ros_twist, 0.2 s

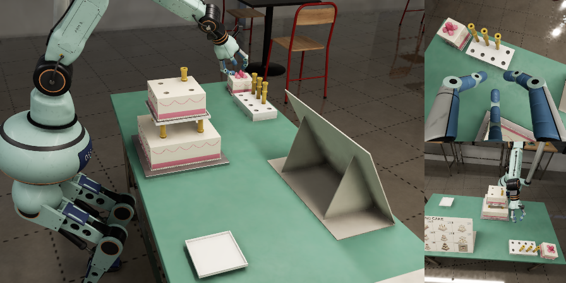R 580 225 237, 41 41 -81, 29 -90 -31, 35, tips 0 -25 146, 22 13 146, -23 13 147. Base. Camera 510 -1309 779, -1 87 -50, 100 2 1

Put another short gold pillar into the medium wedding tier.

twist: {linear: {x: 0.167, y: 0.134, z: -0.120}, angular: {x: 0.02, y: -0.07, z: 0.14}}
gripper: {position: 0.035}
thumb: {thumb_x: 0.000, thumb_y: 0.000, thumb_z: 0.000}
index: {index_x: 0.000, index_y: 0.000, index_z: 0.000}
middle: {middle_x: 0.000, middle_y: 0.000, middle_z: 0.000}
cmd_vel: {linear: {x: 0.000, y: 0.000}, angular: {z: 0.00}}
